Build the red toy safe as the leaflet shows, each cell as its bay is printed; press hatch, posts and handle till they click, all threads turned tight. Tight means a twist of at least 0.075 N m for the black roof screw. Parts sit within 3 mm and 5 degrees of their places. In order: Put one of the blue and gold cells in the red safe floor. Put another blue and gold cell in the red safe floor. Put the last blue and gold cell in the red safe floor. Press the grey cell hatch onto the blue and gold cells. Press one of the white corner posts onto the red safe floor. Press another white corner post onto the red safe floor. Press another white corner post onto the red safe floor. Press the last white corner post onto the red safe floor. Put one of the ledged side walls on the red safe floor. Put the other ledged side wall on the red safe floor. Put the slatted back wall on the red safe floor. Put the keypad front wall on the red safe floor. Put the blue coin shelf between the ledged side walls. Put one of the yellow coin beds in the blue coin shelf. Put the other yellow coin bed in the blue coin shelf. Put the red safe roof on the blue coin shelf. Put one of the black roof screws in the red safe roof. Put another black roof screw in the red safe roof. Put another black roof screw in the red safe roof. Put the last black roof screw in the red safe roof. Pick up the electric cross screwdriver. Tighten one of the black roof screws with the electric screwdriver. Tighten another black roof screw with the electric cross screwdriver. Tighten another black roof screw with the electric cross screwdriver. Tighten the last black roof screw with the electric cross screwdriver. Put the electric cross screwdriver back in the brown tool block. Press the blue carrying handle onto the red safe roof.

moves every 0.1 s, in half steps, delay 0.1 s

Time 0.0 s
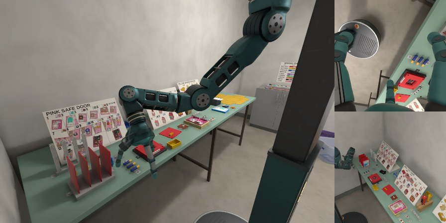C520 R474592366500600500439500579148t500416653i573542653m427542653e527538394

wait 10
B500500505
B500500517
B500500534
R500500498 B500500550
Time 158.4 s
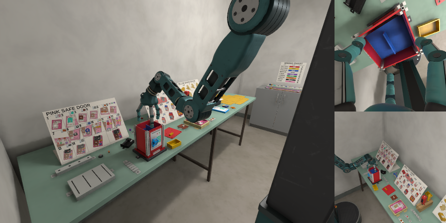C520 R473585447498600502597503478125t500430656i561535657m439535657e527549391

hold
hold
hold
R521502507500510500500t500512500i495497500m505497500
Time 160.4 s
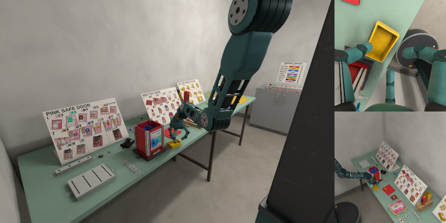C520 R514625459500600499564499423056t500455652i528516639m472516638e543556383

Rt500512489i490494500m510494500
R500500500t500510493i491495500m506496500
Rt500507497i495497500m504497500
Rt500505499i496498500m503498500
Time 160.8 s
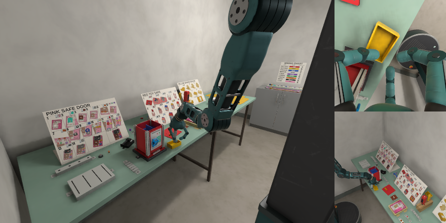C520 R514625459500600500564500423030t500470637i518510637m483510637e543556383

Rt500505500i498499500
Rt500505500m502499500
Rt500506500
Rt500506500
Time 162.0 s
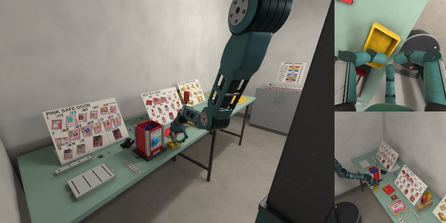C520 R514632459500600500564500423016t500484636i514508636m486508636e543555384

Rt500505500i496497500
R500502500t500505500i495497500m505497500
Rt500505500i495497500m504497500
Rt500499500i495497500m502499500
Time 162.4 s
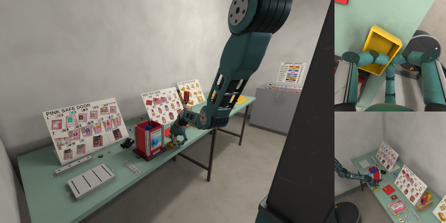C520 R514635459500600500564500423007t500488637i510506637m489506637e542555386

Ri495497499m499500499
Rt500503498i497498497m503498498
Rt500507496i496497495m506497496
Rt500509495i494496493m509495494
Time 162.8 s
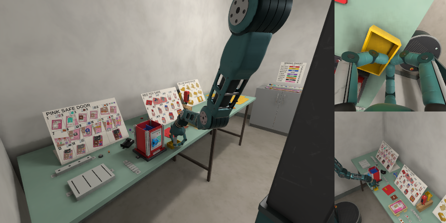C520 R514635459500600500564500423004t500487637i507504638m491505636e542555386

Rt500508495i492495493
R500498500
R500490500i493495494
R500480500
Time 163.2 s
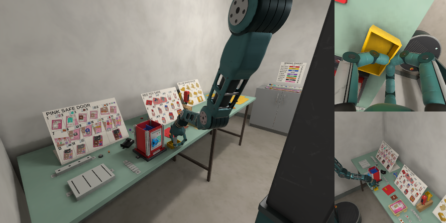C520 R514635459500600500564500423002t500489637i507504636m493504636e542555385

R497460503500496500500
R494436507500490500500
R490408514500474500500
R485386521500458502500
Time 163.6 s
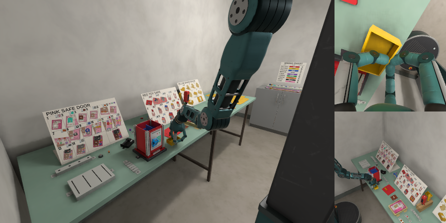C520 R514627459500600500566500425002t500489637i507504636m493504636e543555384

R479376528500446502500i494495494m506495494
R474376529500440502500i492496493m508496494
R471386524498438501500
R465402516498440501500
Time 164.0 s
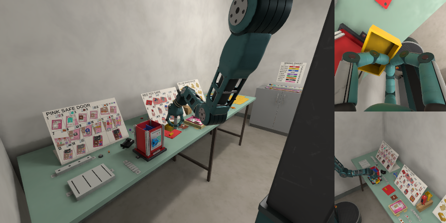C520 R510602464499600501588501453002t500489637i507504636m493504636e542552392

R452426501500438500500
R440448485500436498500
R419468468501426496500
R400482455501416496500
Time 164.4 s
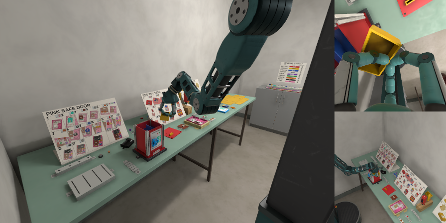C520 R500586464499600501600501497002t500489637i507504636m493504636e537546402

R392494447501412494500
R396502446501416494500
R418508455499434496500
R442512467499452498500
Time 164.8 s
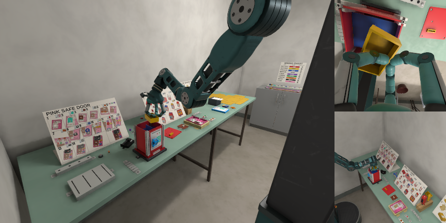C520 R479584454503600503583496555002t500489637i507504636m493504636e523539405

R471516483498476500500
R491516494
R502510500
R502504500500500500500
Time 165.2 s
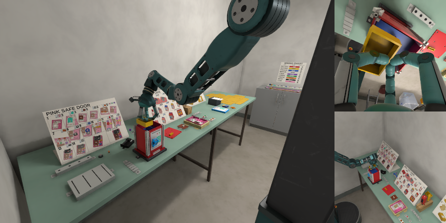C520 R471587449504600503569495572002t500489637i507504636m493504636e518536406

hold
hold
R500510500
R501520502
